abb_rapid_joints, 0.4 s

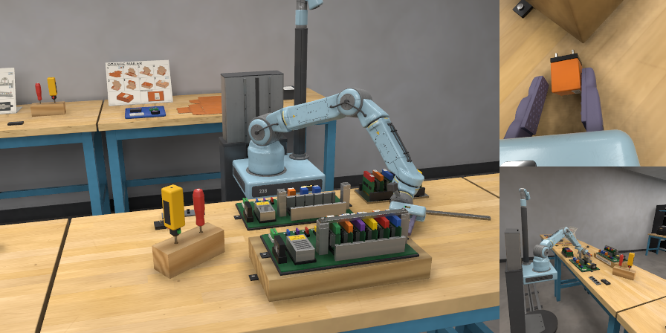R joints -41 63 -15 77 -84 57 -67, 709 217 13, 65 -58 -49, -67 -75 0, 40. Torso joints 518. Base. Camera 1901 -507 686, -92 22 -33, 24 97 -2
MoveAbsJ [-40.5,63.1,-15.3,76.8,-83.8,57.3,-66.6], vmax, fine, tool0;
g_MoveTo 39.9;
Set_torso [518.0];
Set_base [0.0,0.0,0.0];

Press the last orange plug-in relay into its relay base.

MoveAbsJ [-40.3,63.1,-14.9,76.5,-83.5,57.2,-67.1], vmax, fine, tool0;
g_MoveTo 0.0;
